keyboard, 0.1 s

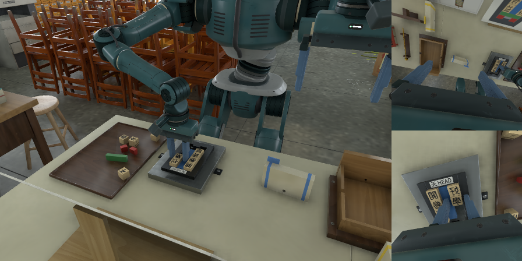R -59 490 625, -1 100 1, -91 -1 41, 35. L 240 191 424, 0 100 0, -91 0 42, 110. Base. Camera 538, -1 54 84, 100 2 0

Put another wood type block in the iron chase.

R> a1 r5
